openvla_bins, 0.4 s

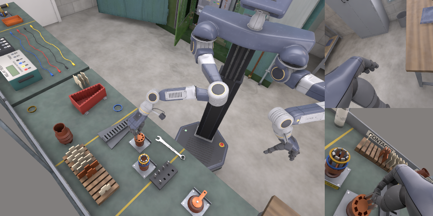R -139 135 1051, -11 65 75, -75 44 -50, 0, tips 15 37 124, 17 54 125, 7 45 63, -10 42 56, -22 42 51. L 534 215 896, -15 67 72, -97 -23 1, 96, tips 15 12 123, 21 -106 124, 4 -106 125, -13 -107 122, -28 -104 102. Base. Camera 1051, 6 -62 -78

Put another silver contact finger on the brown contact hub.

128 130 131 128 128 128 0 128 128 128 128 128 128 128 128 128 128 128 128 128 128 128 128 128 128 128 128 128 255 128 128 128 128 128 128 128 128 128 128 128 128 128 128 128 128 128 128
